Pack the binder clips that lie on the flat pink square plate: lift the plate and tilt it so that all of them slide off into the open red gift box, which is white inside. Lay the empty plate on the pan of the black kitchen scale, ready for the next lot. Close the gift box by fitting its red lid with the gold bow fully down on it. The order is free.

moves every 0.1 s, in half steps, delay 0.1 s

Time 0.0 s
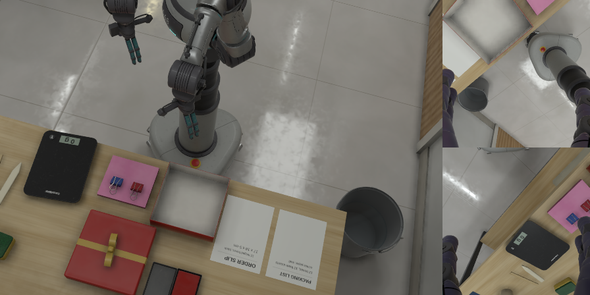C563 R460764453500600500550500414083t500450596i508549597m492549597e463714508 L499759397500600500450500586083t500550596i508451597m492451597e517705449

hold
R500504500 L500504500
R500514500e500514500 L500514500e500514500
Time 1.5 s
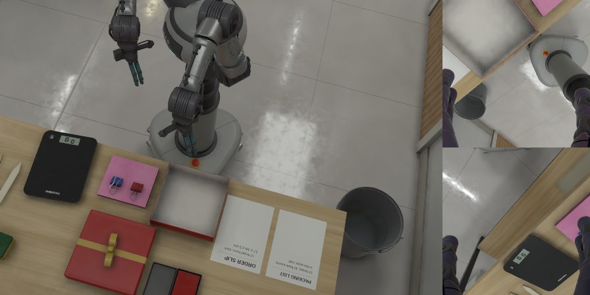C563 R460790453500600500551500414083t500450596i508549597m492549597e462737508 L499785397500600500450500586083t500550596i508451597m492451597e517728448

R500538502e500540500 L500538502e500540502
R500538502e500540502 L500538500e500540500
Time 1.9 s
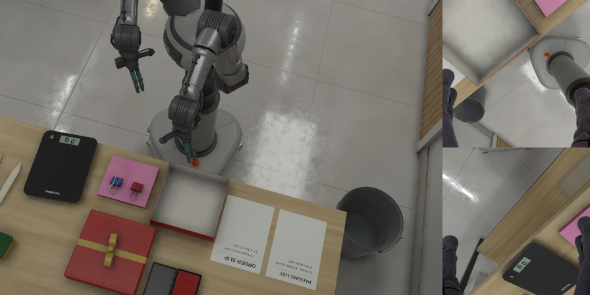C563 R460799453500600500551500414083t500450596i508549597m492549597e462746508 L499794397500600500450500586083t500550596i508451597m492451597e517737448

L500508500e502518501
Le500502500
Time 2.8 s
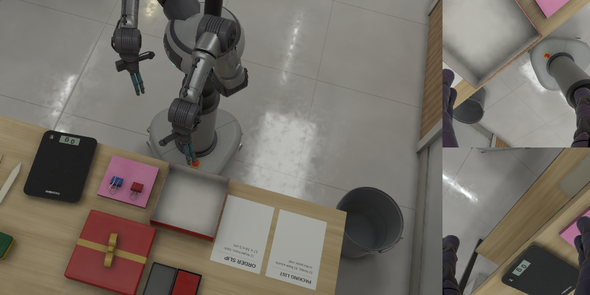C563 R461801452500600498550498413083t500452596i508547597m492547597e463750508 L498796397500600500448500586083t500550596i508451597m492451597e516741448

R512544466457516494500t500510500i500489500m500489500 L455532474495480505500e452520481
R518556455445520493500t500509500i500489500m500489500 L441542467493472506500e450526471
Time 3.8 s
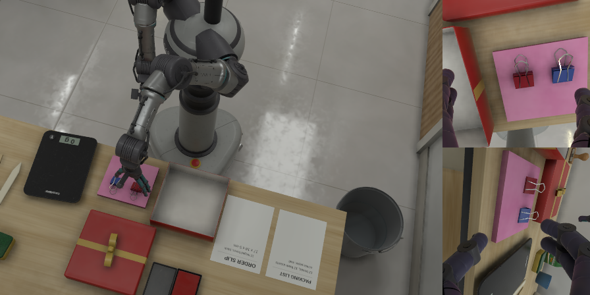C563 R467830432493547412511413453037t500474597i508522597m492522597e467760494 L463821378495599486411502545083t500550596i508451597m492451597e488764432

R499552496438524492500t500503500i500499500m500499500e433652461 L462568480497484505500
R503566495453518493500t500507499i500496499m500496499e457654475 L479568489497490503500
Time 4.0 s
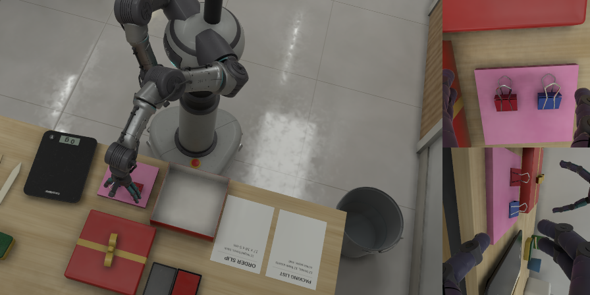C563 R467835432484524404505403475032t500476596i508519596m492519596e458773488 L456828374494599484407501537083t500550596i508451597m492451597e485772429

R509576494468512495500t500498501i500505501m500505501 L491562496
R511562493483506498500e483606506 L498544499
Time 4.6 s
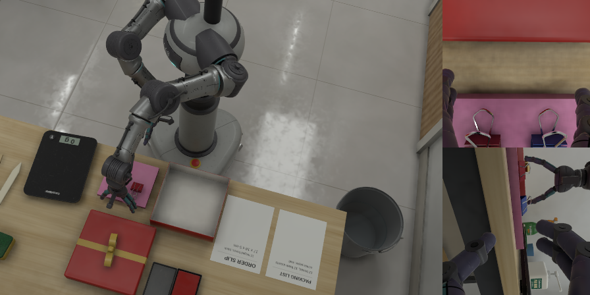C563 R468851430475500403500400500029t500479596i508520597m492520597e451806486 L453843373494598482405500532083t500550596i508451597m492451597e482781426

hold
R499500496 L500510502
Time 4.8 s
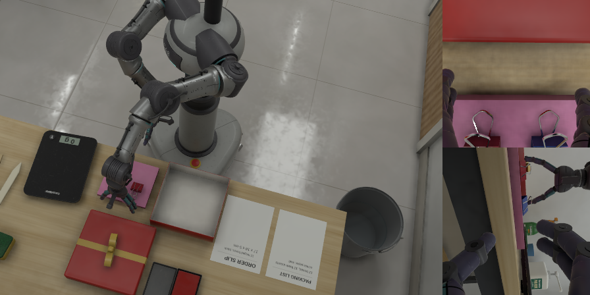C563 R468852430475500403500400500030t500479596i508520597m492520597e451806486 L453843373494598482405500532083t500550596i508451597m492451597e482781425

R498500492e493508506 L500524502
R500498490e490510509 L502526510502498500500
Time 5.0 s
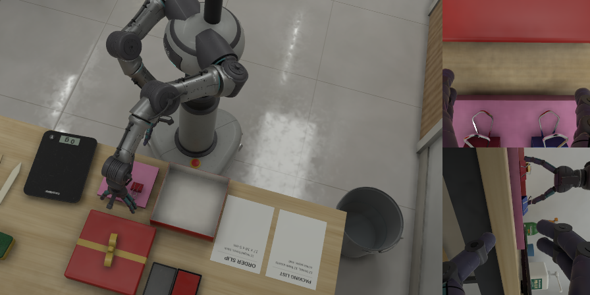C563 R468852430475500403500400500030t500479596i508520597m492520597e451806486 L453844373494598482405500532083t500550596i508451597m492451597e482782425

R497496486e493506506 L505520521504498499500
R496498483e499508502 L507512529504500499500
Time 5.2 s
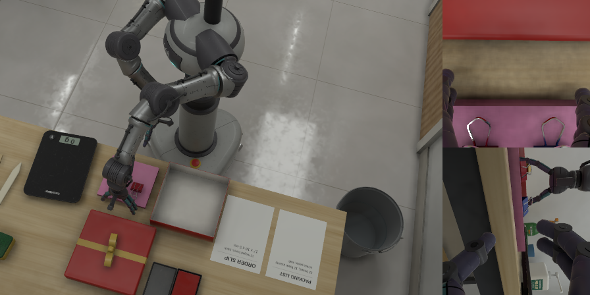C563 R468852429475500403500400500030t500479596i508520597m492520597e449807487 L454847374494598483405500532083t500550596i508451597m492451597e482783425

R496498483e495508505 L510504533506500499500
R494498485e495508505 L511500536506500499500
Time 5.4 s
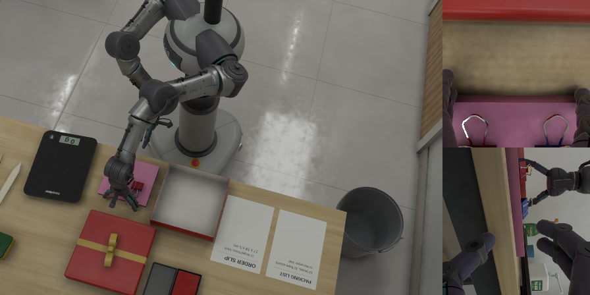C563 R467851427475500403500400500030t500479596i508520597m492520597e449808488 L454849377495599484405500532083t500550596i508451597m492451597e481782427

R494498485e495508505 L509500537505500497500
R497498488e499508502 L509500537505500497500
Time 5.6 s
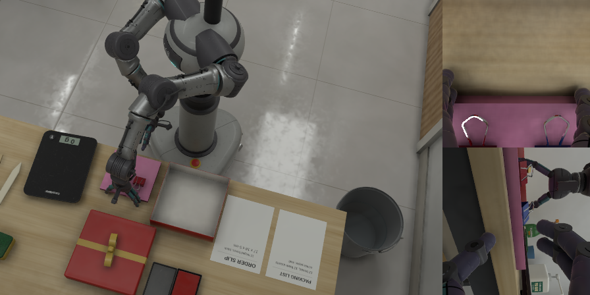C563 R467851425475500403500400500030t500479596i508520597m492520597e449809488 L456849381495599487405500532083t500550596i508451597m492451597e481779430

R498500492e497510505 L508498535506500499500
L509498531506500499500
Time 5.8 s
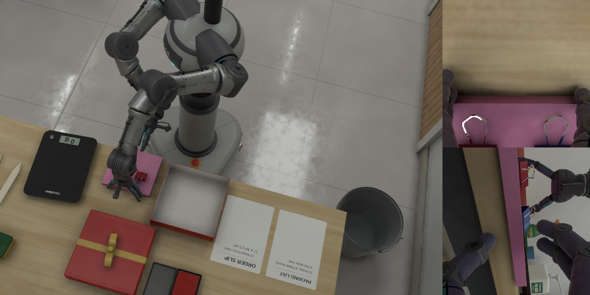C563 R466851423475500403500400500030t500479596i508520597m492520597e448810489 L457849385496599489405500532083t500550596i508451597m492451597e480778432

L506500525
L503500514502500500500
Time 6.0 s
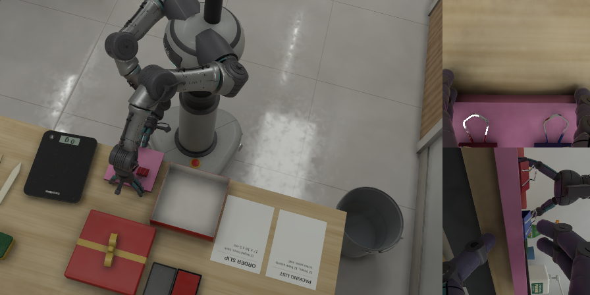C563 R466851423475500403500400500030t500479596i508520597m492520597e448811489 L458849388497600491405500532083t500550596i508451597m492451597e480776434

hold
hold
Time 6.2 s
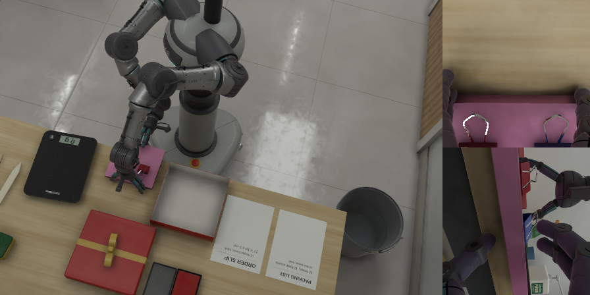C563 R466851423475500403500400500030t500479596i508520597m492520597e448811489 L458849390497600491405500532083t500550596i508451597m492451597e480775435

Rt500502500i500498500m500498500 L500488498
Rt500505500i500495500m500495500e495508505 L499474496
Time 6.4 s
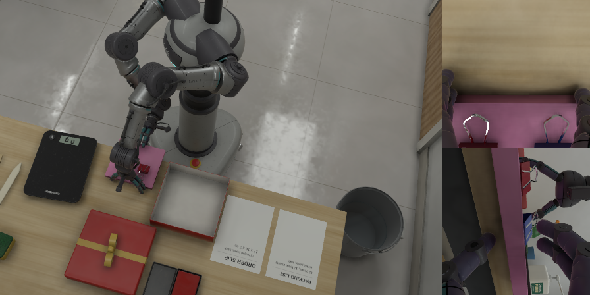C563 R466851423475500403500400500030t500479596i508520597m492520597e448811489 L458849390497600492405500532083t500550596i508451597m492451597e480775435

R500500498t500505500 L498452492
Rt500505500i500495500m500495500e494508508 L497432486498500500500
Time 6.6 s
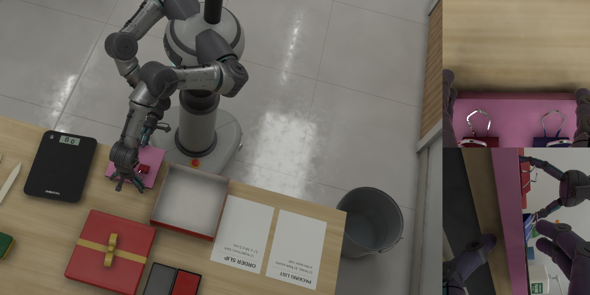C563 R466851423475500403500400500027t500481596i508519597m492519597e447811490 L458847390497600492405500532083t500550596i508451597m492451597e481774435

Rt500505500i500495500m500495500 L498424474488500503500
Rt500505500i500495500m500495500 L499424461479498507500
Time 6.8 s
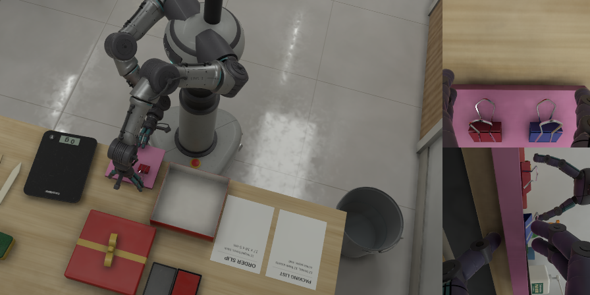C563 R466851423475500403500400500021t500484596i508516597m492516597e447812490 L458839388497600491405500532083t500550596i508451597m492451597e482771436

Rt500505500i500495500m500495500 L501440446467496510500
Rt500505500i500495500m500495500 L501460436458496512500
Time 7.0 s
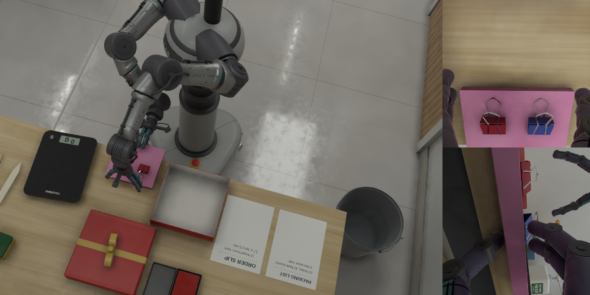C563 R466851423475500403500400500015t500487596i508513597m492513597e447813491 L457831384495598483405500531083t500550596i508451597m492451597e484768437

Rt500505500i500495500m500495500 L501470434454496513500
Rt500501500i500498500m500498500 L502472434454496513500
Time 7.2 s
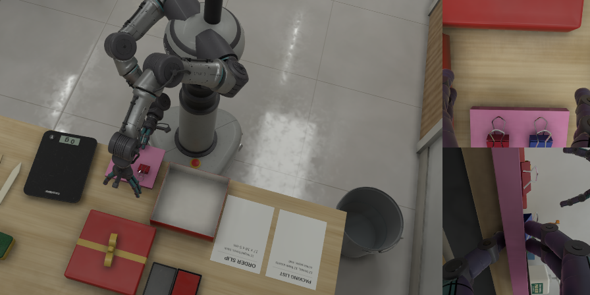C563 R466851423475500403500400500010t500489596i508511597m492511597e447813491 L457826376490594468404500530083t500550596i508451597m492451597e484767438

Rt500507497i500495498m500495498 L502474440458496512500
Rt500514493i500490495m500490495 L502478448464496511500
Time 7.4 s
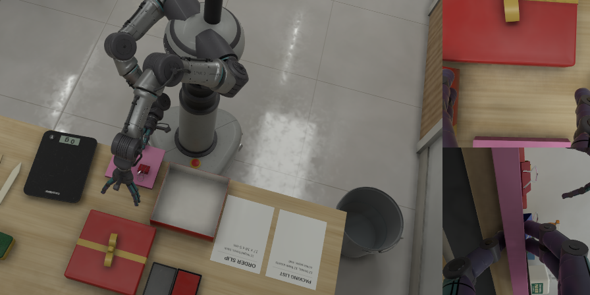C563 R466851423475500403500400500010t500489597i508510597m492510597e447813491 L457823369486586451404500528083t500550596i508451597m492451597e484767438

Rt500518489i500486493m500486493 L501484463473496509500
Rt500517490 L501490477483498504500
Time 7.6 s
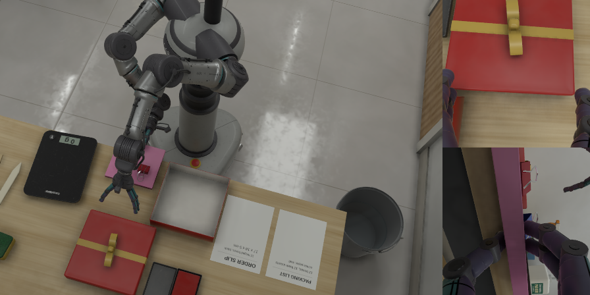C563 R466851423475500403500400500008t500490596i508509597m492509597e447813491 L457820363484578439404500526083t500550596i508451597m492451597e484767437

Rt500518491i500486494m500486494 L500496490
Rt500517491
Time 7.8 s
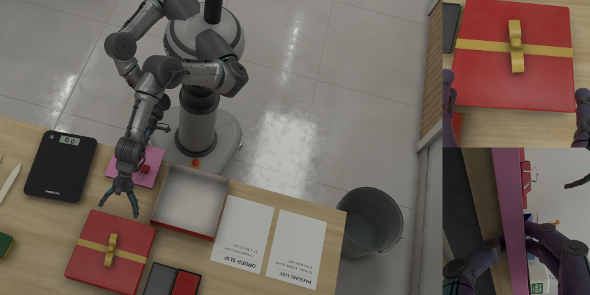C563 R466851423475500403500400500007t500491596i508509597m492509597e447813491 L457819360483573434403500525083t500550596i508451597m492451597e484768437

hold
hold
R500494500498500500500 L500500500t500496500i500504500m500504500
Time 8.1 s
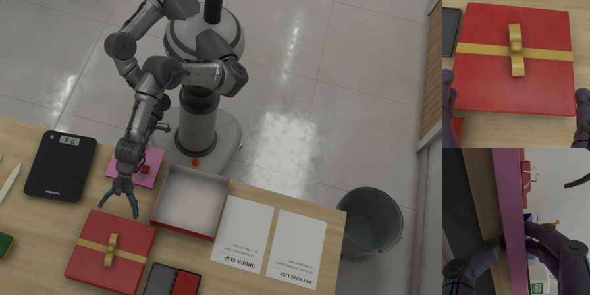C563 R466851423475500403500400500007t500491596i508509597m492509597e447813491 L457819359483573433403500526083t500550596i508451597m492451597e483768437

R500488500494500501500e494506508 L500502498t500493500i500507500m500507500
R500474500490500502500e490508511 Lt500490500i500510500m500510500
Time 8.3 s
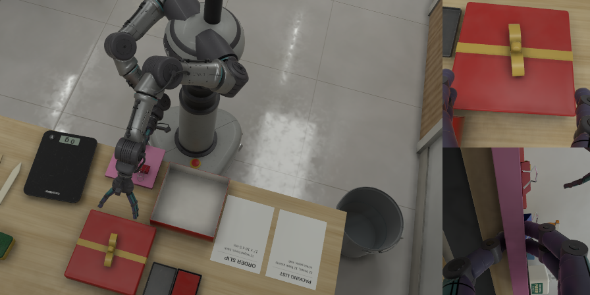C563 R466851423475499403500400501007t500491596i508509597m492509597e447812491 L457819359483573434403500526083t500549596i508451597m492451597e483768436

R500460502486498503500e488496509 L500502498t500489500i500510500m500510500
R500442502488498503500e485474506 L500502498t500490500i500511500m500511500
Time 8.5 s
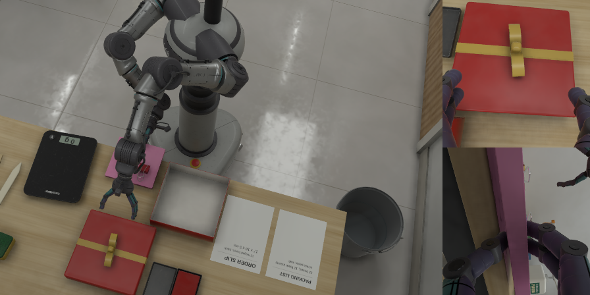C563 R466848423475496403501400504007t500491596i508509597m492509597e446813492 L457819359483573434403500526075t500544596i508457597m492457597e483768436

R502428500492496502500e484456504 L500502498t500492500i500511500m500511500
R509422494494492501500e486448503 L499502496i500511500m500511500
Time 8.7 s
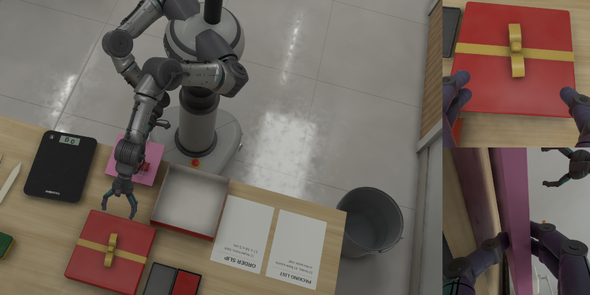C563 R466842423476491403502400509007t500491595i508509597m492509597e444811493 L457820359483573434403500526063t500537596i508463597m492463597e483769436

R518426488494486501500e492452502 L499504496t500495500i500511500m500511500
R532450478496480501500 L499506496t500495500i500511500m500511500
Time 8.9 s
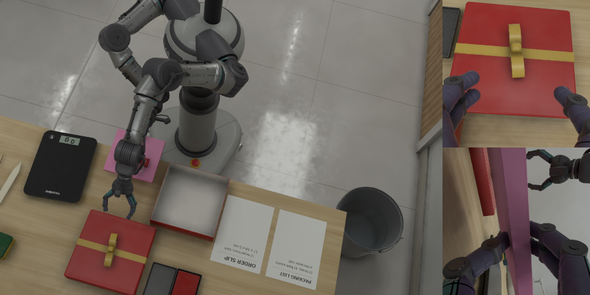C563 R467833422479489403502401511007t500491595i508510597m492509597e442805493 L457820358483573434403500526052t500533596i508470597m492470597e483769435

R546474468498474500500i500485493m500485493 L499506494t500493500i500505500m500505500
R553488465500470500500 L501506494t500492500i500505500m500505500
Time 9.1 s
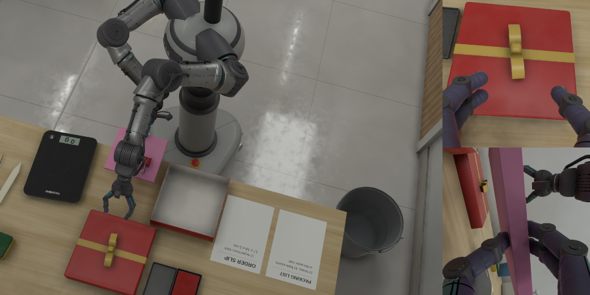C563 R470827420486487402502401513007t500491595i508510597m492509597e443801492 L457821358483573434403500526044t500531596i508476597m492476597e483769435

R555494464500470500500e517508486 L501506494t500492500
R553496463498470500500e516524488 L499506494t500500499i500504499m500504499
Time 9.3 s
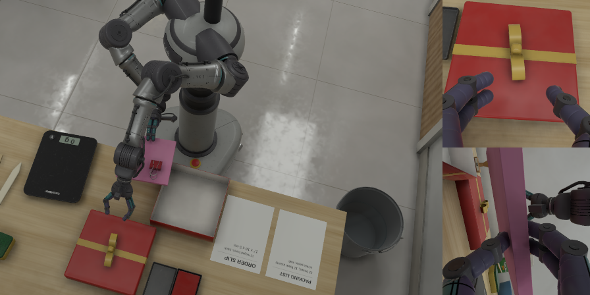C563 R476826416497487401500401513007t500491595i508510597m492509597e445800490 L457821357483573434403500525037t500527596i508478597m492478597e483770434

R553498463500470500500e518528488 L499504496t500494498i500508498m500508498
R553496465500470500500e518530489 L499504496t500497500i500501500m500501500
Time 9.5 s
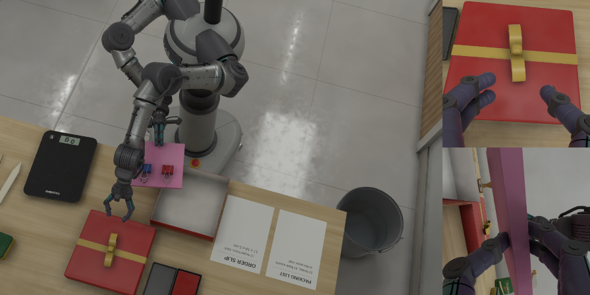C563 R482826411509487401499401513007t500491595i508510597m492509597e447802489 L457822356483573434403500526032t500523596i508480597m492480597e483771433

R552496467500472500500e520536491 Lt500493499i500503499m500503499
R542498471500476500500e522530490 L500502498t500499501i500497501m500497501
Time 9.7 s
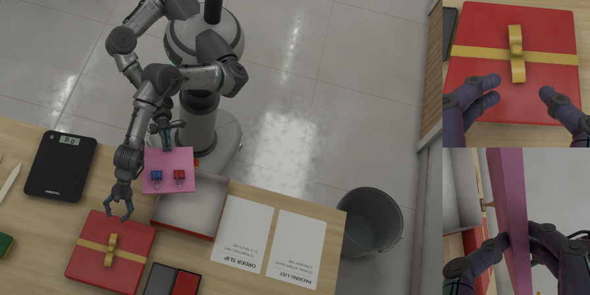C563 R489825407520487403497401513007t500491595i508510597m492509597e449806487 L457823356483573434403500526026t500521595i508484596m492484596e483772433

R533500476500480500500e522524490 L500502498
R523498484500486500500e515520494 L500502498i500497501
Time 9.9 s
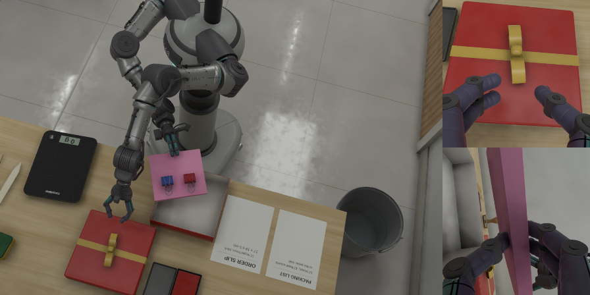C563 R494825404529487405496401512007t500491595i508510597m492509597e451809486 L456823356483573434403500526024t500519595i508484596m492484596e483772433

R514498490498492500500t500516492i500484492m500485492e510514498 L500502498m500498500
Re506508499 Li500499500
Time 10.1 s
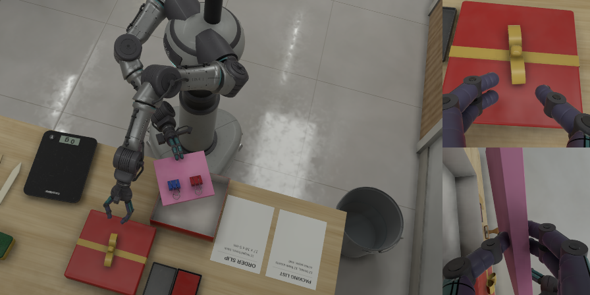C563 R496825402534487407495401512007t500491595i508510597m492509597e453812486 L456823355483573434403500526027t500520596i508482597m492482597e483772432

R502498500500500500500
hold
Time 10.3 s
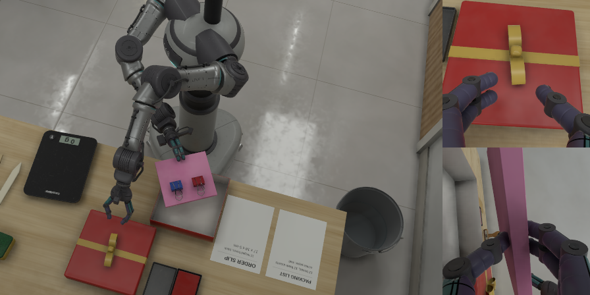C563 R497825401536487408495401512007t500491596i508509597m492509597e454813485 L456823355483573434403500526028t500520596i508481597m492481597e483772432

hold
R502500500502500501500
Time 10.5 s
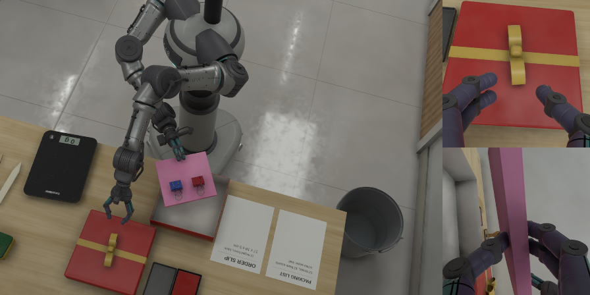C563 R497825401536487407495401512007t500491596i508509597m492509597e454812485 L456823355483573434403500526028t500520596i508481597m492481597e483772432

R502502500507500502500
R502504500514500505500
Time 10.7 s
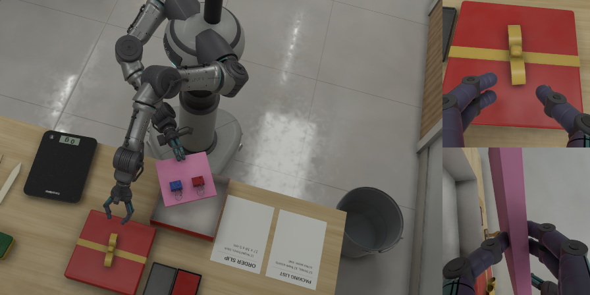C563 R497825401536488407496401511007t500491596i508509597m492509597e454812485 L456823355483573434403500526028t500520596i508481597m492481597e483772432

R501506498518500508500
R501508498523500509500
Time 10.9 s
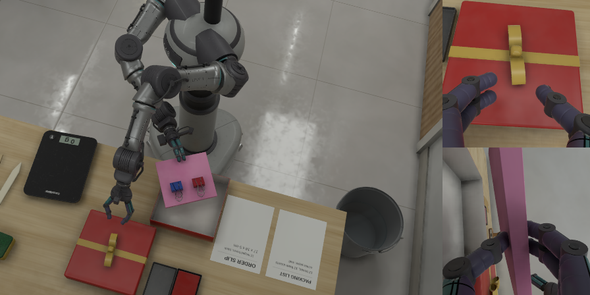C563 R498826401536493407498400506007t500491596i508509597m492509597e454810485 L456823355483573434403500526028t500520596i508481597m492481597e483772432

R501510496528500512500e504462493
R501510496530500511500e503480495
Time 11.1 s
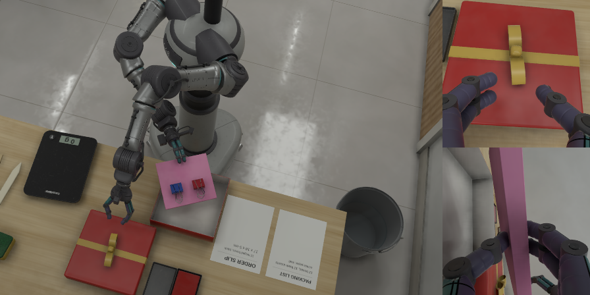C563 R498827401536503407501400498007t500491596i508509597m492509597e454806484 L456823355483573434403500526028t500520596i508481597m492481597e483772432

R503508495530500511500e499496502
R503508497525500510500e503506497
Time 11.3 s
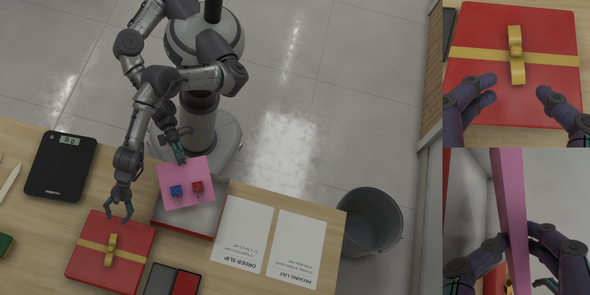C563 R498828400535515408506401486007t500491596i508509597m492509597e454803484 L456824355483573434403500526028t500520596i508481597m492481597e483772432

R503506497520500507500e504514499
R502504500516500506500e500518502
